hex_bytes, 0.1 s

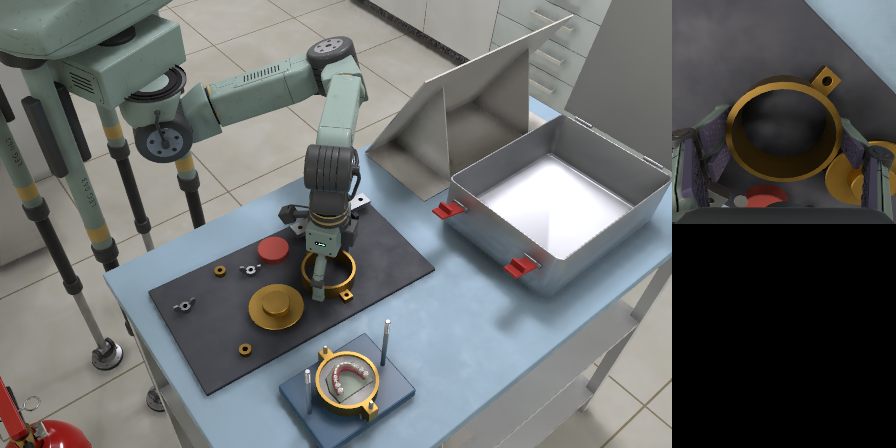R -5 840 688, 0 100 0, -31 0 -95, 95. Base. Camera 862, 1 72 69, 100 -1 0

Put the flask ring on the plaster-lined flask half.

8008027808008008004DE800800800
